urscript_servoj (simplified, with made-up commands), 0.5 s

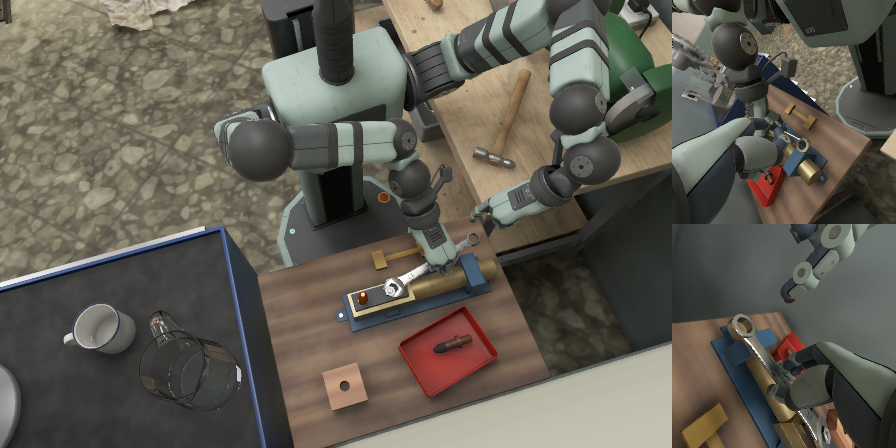R joints 139 1 74 112 66 -1 13, 430 56 82, 4 -1 -100, 98 17 4, 4, tips 13 32 104, 19 49 105, 5 48 104, -8 36 48. L joints 153 34 45 95 48 -68 -118, 428 173 175, 4 15 -99, 21 96 16, 0, tips 28 -66 79, 24 -92 102, 5 -34 54, -8 -32 49. Torso joints 639. Base. Camera 664 -186 937, -40 9 -91, 35 93 -6
right: servoj([2.4331, 0.0144, 1.2890, 1.9614, 1.1546, -0.0244, 0.2251])
right: rq_move(241)
right: set_thumb([0.013, 0.032, 0.104])
right: set_index([0.019, 0.049, 0.105])
right: set_middle([0.005, 0.048, 0.104])
right: set_ring([-0.008, 0.036, 0.048])
left: servoj([2.6739, 0.5918, 0.7829, 1.6617, 0.8449, -1.1811, -2.0535])
left: rq_move(255)
left: set_thumb([0.028, -0.066, 0.079])
left: set_index([0.024, -0.092, 0.102])
left: set_middle([0.005, -0.034, 0.054])
left: set_ring([-0.008, -0.032, 0.049])
set_torso([0.639])
set_base([0.000, 0.000, 0.0000])

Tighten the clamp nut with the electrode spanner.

right: servoj([2.4345, 0.0212, 1.2888, 1.9692, 1.1545, -0.0237, 0.2256])
right: rq_move(255)
right: set_thumb([0.012, 0.035, 0.103])
right: set_index([0.020, 0.046, 0.103])
right: set_middle([0.005, 0.047, 0.104])
right: set_ring([-0.008, 0.036, 0.049])
left: set_thumb([0.027, -0.066, 0.080])
left: set_index([0.024, -0.091, 0.102])
set_base([0.000, 0.000, -0.0001])
